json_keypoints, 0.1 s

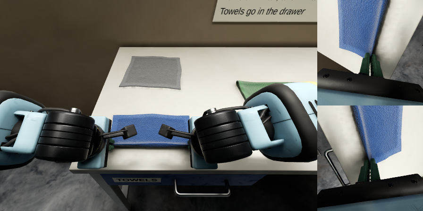R 443 -97 826, 43 1 -90, 90 0 43, 4. L 444 142 827, 44 -1 -90, -90 1 -44, 6. Base. Head 0 46. Camera 223 0 1218, 70 0 -72, 0 -100 0
{"right": {"points": [390.7, -97.7, 934.2, 432.0, -96.7, 820.9, 453.7, -96.8, 831.3]}, "left": {"points": [391.2, 143.3, 934.3, 432.8, 142.7, 821.1, 455.8, 142.3, 832.4]}, "base": [0.0, 0.0, 0.000], "head": [0.000, 0.801]}

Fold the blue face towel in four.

{"right": {"points": [385.2, -97.7, 929.5, 429.1, -96.7, 817.3, 448.3, -96.7, 826.8]}, "left": {"points": [385.7, 143.4, 930.6, 428.0, 142.7, 817.5, 452.3, 142.3, 829.8]}}
